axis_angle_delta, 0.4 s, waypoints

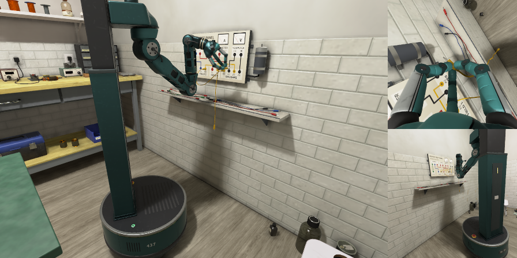R 510 18 1048, 62 -22 -76, -49 65 -59, 6, tips 0 -9 149, 11 6 151, -11 7 151. Base. Camera -29 -1054 1133, 30 88 -37, 95 -32 1

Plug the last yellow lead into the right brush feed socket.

position: 5.3 3.1 1.1; rotation: 0.13 -0.02 0.99 29.6; gripper: 0.0; thumb: 0.0 0.0 0.0; index: -0.6 -0.4 -0.3; middle: 0.6 -0.4 -0.3
base: 0.0 0.0 0.0
